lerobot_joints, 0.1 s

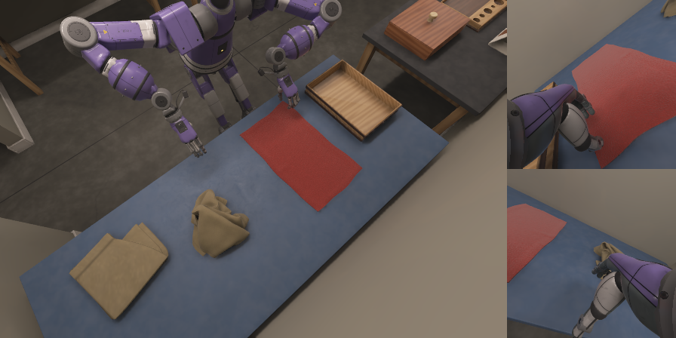R joints 57 119 -67 143 32 -26 85, 322 -359 138, 3 13 -99, 99 -17 1, 96, tips 15 -12 123, 21 106 124, 4 106 125, -13 107 122. L joints 98 45 -104 139 25 -89 100, 385 94 73, 0 0 -100, -100 0 0, 46, tips 15 -16 124, 21 -77 125, 4 -77 125, -12 -78 122. Torso joints 432. Base. Camera 884 -483 1059, -31 23 -92, 64 77 -3
{"right_j1.pos": 57.0, "right_j2.pos": 119.0, "right_j3.pos": -66.7, "right_j4.pos": 142.7, "right_j5.pos": 31.6, "right_j6.pos": -26.1, "right_j7.pos": 84.8, "right_grip.pos": 100, "right_thumb_x.pos": 14.9, "right_thumb_y.pos": -12.0, "right_thumb_z.pos": 123.1, "right_index_x.pos": 21.1, "right_index_y.pos": 105.6, "right_index_z.pos": 124.2, "right_middle_x.pos": 4.0, "right_middle_y.pos": 106.3, "right_middle_z.pos": 125.3, "right_ring_x.pos": -12.5, "right_ring_y.pos": 106.7, "right_ring_z.pos": 121.6, "left_j1.pos": 98.4, "left_j2.pos": 45.3, "left_j3.pos": -103.9, "left_j4.pos": 139.2, "left_j5.pos": 25.3, "left_j6.pos": -88.5, "left_j7.pos": 100.1, "left_grip.pos": 48, "left_thumb_x.pos": 15.3, "left_thumb_y.pos": -16.2, "left_thumb_z.pos": 124.3, "left_index_x.pos": 20.8, "left_index_y.pos": -76.7, "left_index_z.pos": 125.3, "left_middle_x.pos": 4.2, "left_middle_y.pos": -77.4, "left_middle_z.pos": 125.2, "left_ring_x.pos": -12.2, "left_ring_y.pos": -77.8, "left_ring_z.pos": 121.6, "t1.pos": 432.2, "forward.pos": 0.0, "left.pos": 0.0, "turn_left.pos": 0.0}

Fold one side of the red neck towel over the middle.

{"right_j1.pos": 63.9, "right_j2.pos": 109.0, "right_j3.pos": -72.3, "right_j4.pos": 142.3, "right_j5.pos": 31.3, "right_j6.pos": -35.0, "right_j7.pos": 86.1, "right_grip.pos": 100, "right_thumb_x.pos": 14.9, "right_thumb_y.pos": -12.0, "right_thumb_z.pos": 123.1, "right_index_x.pos": 21.1, "right_index_y.pos": 105.6, "right_index_z.pos": 124.3, "right_middle_x.pos": 3.9, "right_middle_y.pos": 106.3, "right_middle_z.pos": 125.3, "right_ring_x.pos": -12.6, "right_ring_y.pos": 106.7, "right_ring_z.pos": 121.6, "left_j1.pos": 98.4, "left_j2.pos": 45.3, "left_j3.pos": -103.9, "left_j4.pos": 139.2, "left_j5.pos": 25.3, "left_j6.pos": -88.6, "left_j7.pos": 100.1, "left_grip.pos": 48, "left_thumb_x.pos": 15.4, "left_thumb_y.pos": -15.9, "left_thumb_z.pos": 124.3, "left_index_x.pos": 20.8, "left_index_y.pos": -76.9, "left_index_z.pos": 125.3, "left_middle_x.pos": 4.2, "left_middle_y.pos": -76.6, "left_middle_z.pos": 124.8, "left_ring_x.pos": -12.2, "left_ring_y.pos": -78.0, "left_ring_z.pos": 121.6, "t1.pos": 432.5, "forward.pos": 0.0, "left.pos": 0.0, "turn_left.pos": 0.0}
